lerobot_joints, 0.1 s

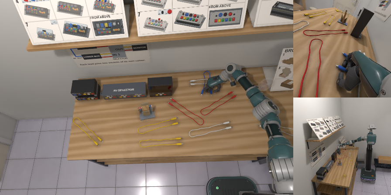R joints -26 61 53 36 96 -83 -69, 199 -714 -2, 1 27 -96, 100 -3 0, 11, tips 17 28 106, 18 66 108, 6 43 75, -10 40 66, -21 39 59. Torso joints 735. Base. Camera 534 -114 1276, 8 -42 -91, -100 2 -10
{"j1.pos": -25.8, "j2.pos": 60.5, "j3.pos": 53.2, "j4.pos": 36.3, "j5.pos": 95.6, "j6.pos": -82.7, "j7.pos": -69.3, "grip.pos": 12, "thumb_x.pos": 17.1, "thumb_y.pos": 28.3, "thumb_z.pos": 106.1, "index_x.pos": 17.7, "index_y.pos": 65.9, "index_z.pos": 108.1, "middle_x.pos": 6.2, "middle_y.pos": 43.2, "middle_z.pos": 74.6, "ring_x.pos": -10.2, "ring_y.pos": 40.0, "ring_z.pos": 65.9, "little_x.pos": -21.1, "little_y.pos": 39.2, "little_z.pos": 59.4, "t1.pos": 734.8, "forward.pos": 0.0, "left.pos": 0.0, "turn_left.pos": 0.0}

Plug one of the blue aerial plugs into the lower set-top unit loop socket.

{"j1.pos": -24.2, "j2.pos": 60.8, "j3.pos": 51.9, "j4.pos": 34.7, "j5.pos": 95.4, "j6.pos": -82.5, "j7.pos": -70.4, "grip.pos": 12, "thumb_x.pos": 17.1, "thumb_y.pos": 28.1, "thumb_z.pos": 106.1, "index_x.pos": 17.7, "index_y.pos": 65.7, "index_z.pos": 107.6, "middle_x.pos": 5.8, "middle_y.pos": 43.5, "middle_z.pos": 74.5, "ring_x.pos": -9.6, "ring_y.pos": 40.5, "ring_z.pos": 65.6, "little_x.pos": -20.7, "little_y.pos": 39.2, "little_z.pos": 59.9, "t1.pos": 734.8, "forward.pos": 0.1, "left.pos": 0.1, "turn_left.pos": 0.0}
